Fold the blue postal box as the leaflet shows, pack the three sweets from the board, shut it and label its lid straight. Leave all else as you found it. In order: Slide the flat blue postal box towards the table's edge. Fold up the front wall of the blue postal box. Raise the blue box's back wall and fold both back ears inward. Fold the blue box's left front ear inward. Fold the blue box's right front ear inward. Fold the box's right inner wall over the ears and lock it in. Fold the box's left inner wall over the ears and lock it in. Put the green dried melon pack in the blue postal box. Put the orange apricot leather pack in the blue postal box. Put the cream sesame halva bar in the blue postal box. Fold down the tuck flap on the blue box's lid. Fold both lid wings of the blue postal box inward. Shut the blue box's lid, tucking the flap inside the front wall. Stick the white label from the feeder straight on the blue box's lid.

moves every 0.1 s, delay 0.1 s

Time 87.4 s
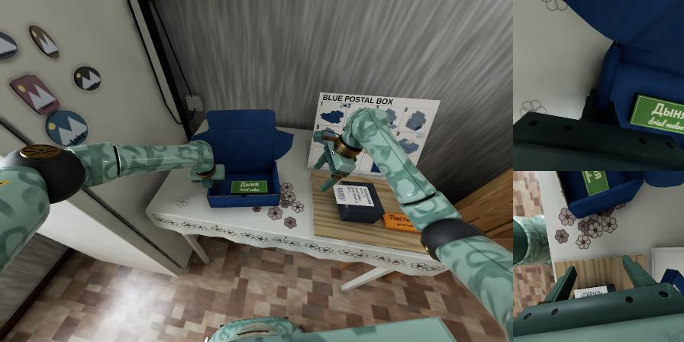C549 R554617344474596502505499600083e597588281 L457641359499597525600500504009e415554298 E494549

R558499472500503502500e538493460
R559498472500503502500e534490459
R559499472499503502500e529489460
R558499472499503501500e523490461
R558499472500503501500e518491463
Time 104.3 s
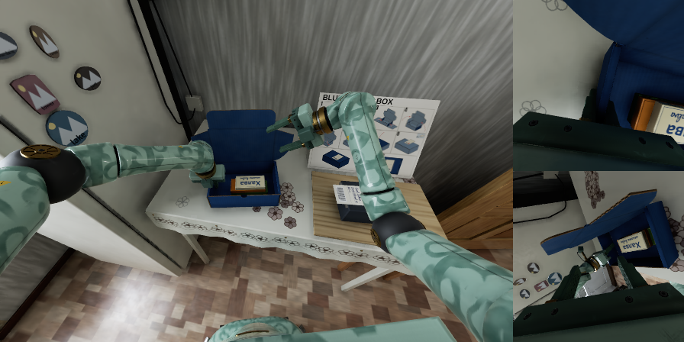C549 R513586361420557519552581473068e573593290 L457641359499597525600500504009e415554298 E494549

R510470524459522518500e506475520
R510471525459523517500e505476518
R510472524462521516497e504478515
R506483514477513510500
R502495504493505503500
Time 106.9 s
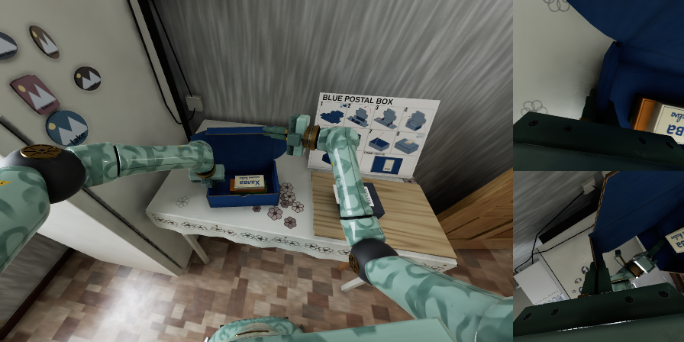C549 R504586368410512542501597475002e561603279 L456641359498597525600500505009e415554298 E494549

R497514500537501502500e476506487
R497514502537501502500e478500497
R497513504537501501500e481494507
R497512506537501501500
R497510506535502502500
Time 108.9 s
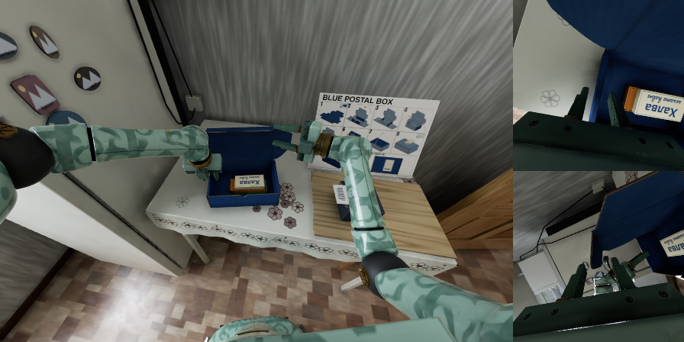C549 R514585363410510543500598478048e566606273 L456624357499597525600500504037e410544298 E494549

R516500492517485481500 L492465495507524495507
R513501495526481476500e521480522 L490468496510530493500
R513501496528480475505e516479522 L488470495511532492508
R513502498527479476500e514478522 L488471496511532492500
R513504500526480476500e512478521 L488474499510531493500
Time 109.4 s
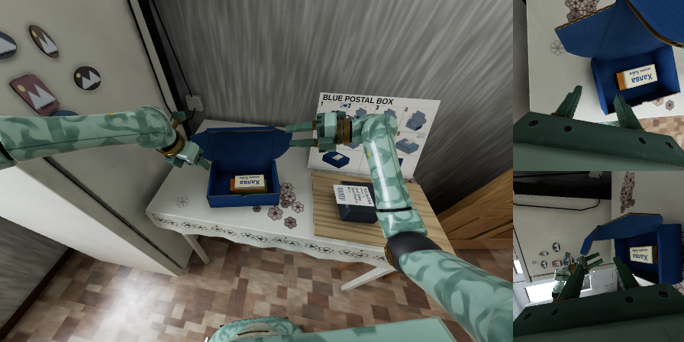C549 R523585360409533524538590519053e580598281 L451605354525590535589492456059e390536287 E494549

R514506507527480475500e507478521 L485476513510530493500
R514508514527480475505 L481478530509528494500
R513510520526481477500 L480483540508525495500
R512510522524483478500 L482487543507522495500
R511509522524483478500 L487491533506516496500
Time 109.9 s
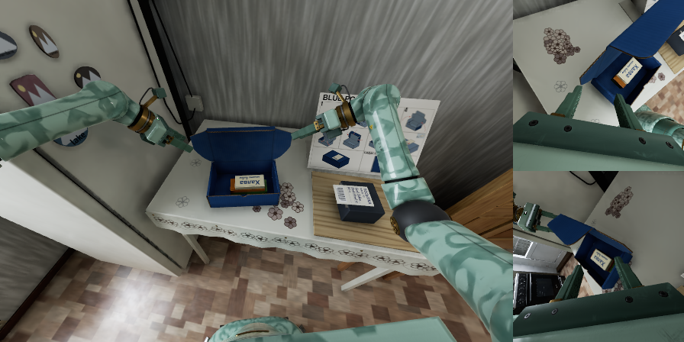C549 R531589367424563516552544573058e582586292 L441593367552580529554495416059e386542283 E494549

R511509523526482477500 L495496514
R509506519521485481500
R504502508510493491503 L500499499501500500500
R501500502 L500499500
hold
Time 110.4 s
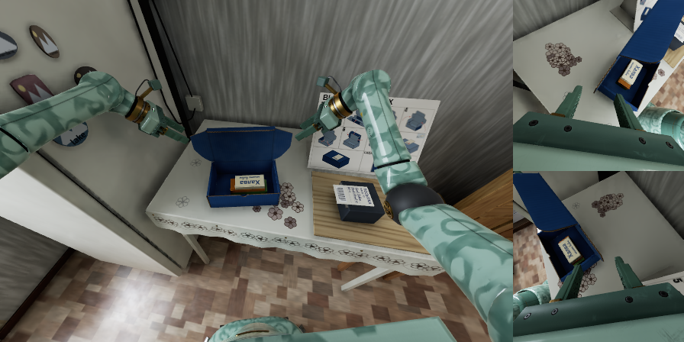C549 R535593376441577522539503592061e578580299 L439591374558577526545497411059e393545288 E494549

hold
R500499499
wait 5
L500499499
hold
hold
R491509506498499500492 L506509504498499500493
R482518512497499499479 L512519509496499500481
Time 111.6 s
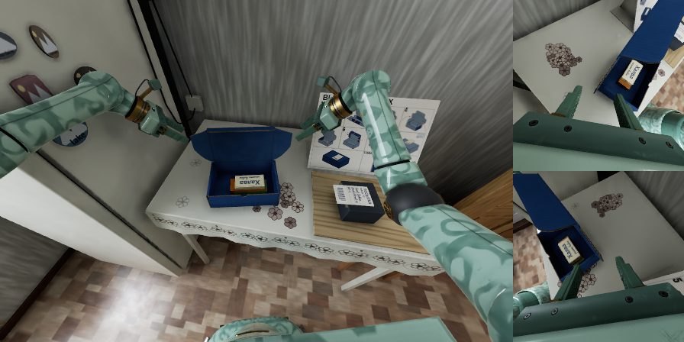C549 R535593376441577523539503592061e578580299 L439591374558577527545497411059e392545288 E494549

R480522512 L515523510
R483520506499499500470 L514520506500500500469
R489511495500496501500 L510510495500503500500
R494502487501495500489e497508495 L507501487500505500489
R494500486500503500500 L508501487500497501500
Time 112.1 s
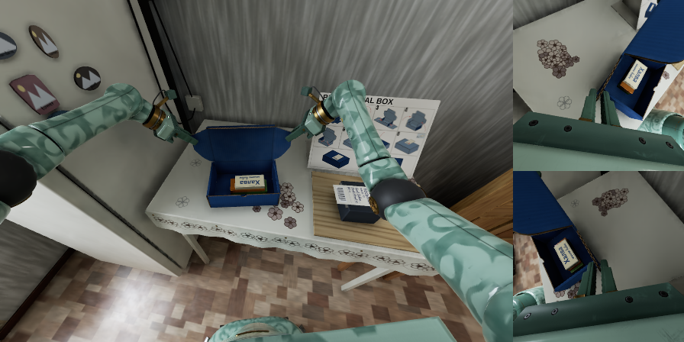C549 R527602379440578518536506593010e571579301 L445600376558578523544494410009e401550293 E494549

R494501488499513499500 L507501489500487502500
R492501488499521499500 L509501488500479502500e477486488
R490501489500526498500 L510501489499475502500
R490501490499527498500 L511501489499473502500
R490501490499526499500e490516486 L511501490499473502500
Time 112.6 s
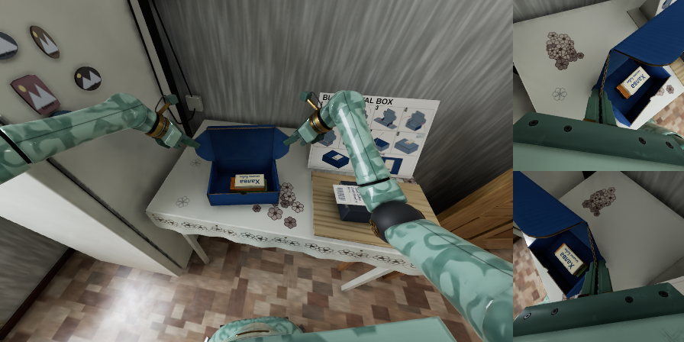C549 R524602373449579535560504580002e572590293 L448600371547579539567496426002e390545286 E494549

R489502491499526499500e484515489 L511501491499474501500
R488502493499527499500e480512491 L512501492499474501500
R488503494500527499500e475509492 L512501493500474502500
R488503494500527499500e471507493 L512501493500473501500
R488504495500527499500 L512502495500473501500
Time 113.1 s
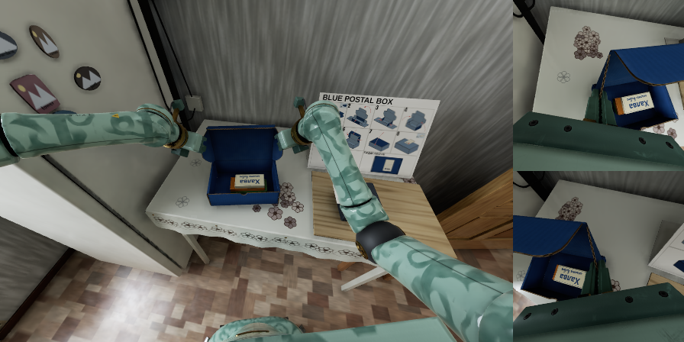C549 R519601369476579556592501538002e563597286 L454600367519579558596499471002e393535289 E494549

R488505495501526500500 L512503496502474501500
R491508491507521501500 L509506492508480501500
R495512487514514502500 L507510487514487500500
R499516483520508502500e529519473 L504514482520493500500
R502519481523504502500e541516471 L503516480524497501500
